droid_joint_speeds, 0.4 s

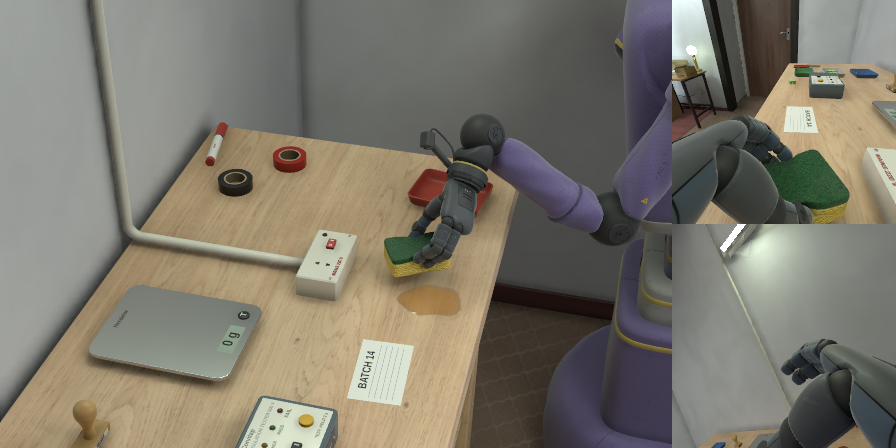R joints 87 15 -47 132 32 -71 117, 419 69 439, 8 97 -24, 95 0 32, 83, tips 17 -11 104, 26 92 107, 7 92 107. L joints 29 7 18 112 139 97 -88, 499 522 64, 55 28 -78, 45 -89 0, 46, tips 17 -10 106, 26 -72 107, 7 -72 107. Torso joints 255. Camera 245 1902 1094, 22 -79 -58, -96 -27 -1

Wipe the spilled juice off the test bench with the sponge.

[0.00, 0.00, 0.00, 0.00, 0.00, 0.00, 0.00, 0.00, 0.000, 0.000, 0.000, 0.000, 0.000, 0.000, 0.000, 0.000, 0.000, -0.12, 0.06, 0.12, 0.03, 0.25, -0.17, -0.12, 0.63, 0.000, 0.000, 0.000, 0.000, 0.000, 0.000, 0.000, 0.000, 0.000, 0.000]
